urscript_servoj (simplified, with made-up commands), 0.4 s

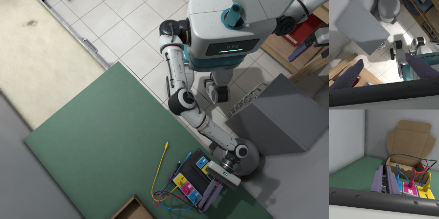R joints 97 3 -120 59 -150 88 111, 748 -202 129, 75 -65 -13, -66 -75 0, 10. L joints 23 132 20 123 -32 99 -142, 226 297 245, 0 0 -100, 0 -100 0, 128. Torso joints 233. Base. Camera 582 -334 1038, -25 3 -97, 12 99 0
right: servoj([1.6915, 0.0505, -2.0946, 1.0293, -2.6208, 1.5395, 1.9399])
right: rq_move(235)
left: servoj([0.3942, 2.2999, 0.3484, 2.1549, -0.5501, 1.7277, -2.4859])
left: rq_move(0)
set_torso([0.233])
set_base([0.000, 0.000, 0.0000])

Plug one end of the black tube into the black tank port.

right: rq_move(255)
set_base([0.000, 0.000, -0.0002])
